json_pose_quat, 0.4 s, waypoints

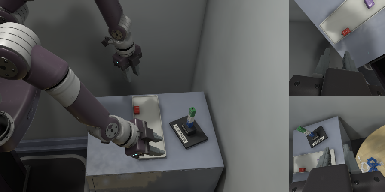R 517 -204 218, 65 18 -74, 3 -98 -20, 32. L 453 135 178, 15 2 -99, -74 -66 -12, 32. Base. Camera 438 -692 1006, 5 66 -75, 100 -6 1
{"right": {"position": [0.517, -0.204, 0.218], "rotation": [0.101, -0.933, 0.021, -0.344], "gripper": 0.032}, "left": {"position": [0.453, 0.135, 0.178], "rotation": [0.038, -0.908, 0.412, -0.065], "gripper": 0.032}, "base": [0.000, 0.000, 0.000]}

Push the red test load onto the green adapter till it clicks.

{"right": {"position": [0.500, -0.242, 0.220], "rotation": [0.103, -0.944, 0.061, -0.307]}, "left": {"position": [0.459, 0.113, 0.127], "rotation": [0.036, -0.838, 0.544, -0.028]}}
